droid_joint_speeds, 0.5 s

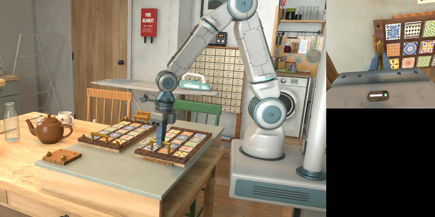R joints -10 15 6 130 -6 33 32, 428 95 188, 6 -1 -100, -20 -98 0, 11. Torso joints 516. Base. Camera 201 1093 556, 21 -95 -23, -97 -23 4

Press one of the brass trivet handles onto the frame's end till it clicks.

[0.00, 0.02, 0.00, 0.02, -0.01, -0.04, -0.01, 1.00, 0.000, 0.000, 0.000, 0.000]
